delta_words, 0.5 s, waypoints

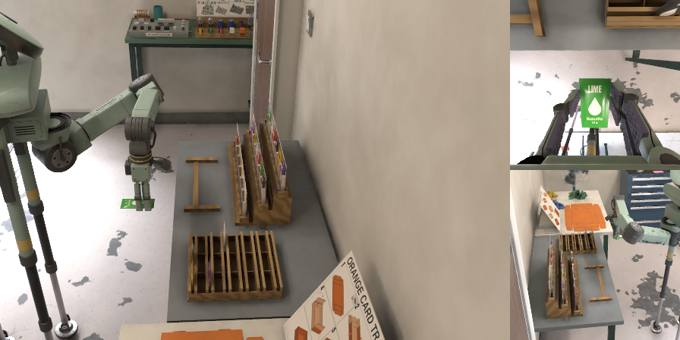R -297 959 1304, 0 100 0, 8 0 -100, 50. Base. Camera 1108, 2 54 84, 100 -4 0

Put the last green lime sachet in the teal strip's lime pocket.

R right 77 up 9 away 130 tipaway 2 ccw 1 tipright 29 close 3 B499500500
